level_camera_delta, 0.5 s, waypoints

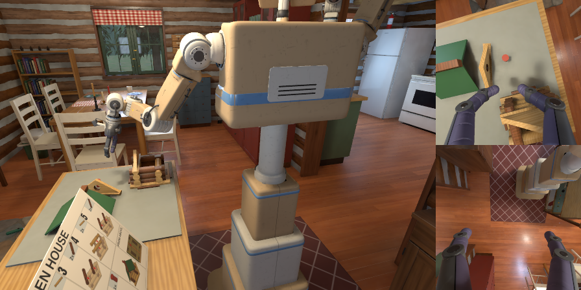R 508 90 1211, 0 100 0, -97 0 -24, 126, tips 0 -74 146, 0 74 147. L -486 456 971, -26 97 -1, -2 1 100, 32, tips 0 25 145, 0 -24 146. Base. Camera 635, 0 40 92, 100 1 0

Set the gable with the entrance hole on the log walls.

R499501500500500500500i500500500 L500500500500500500501t500499500i500500500 B433557500
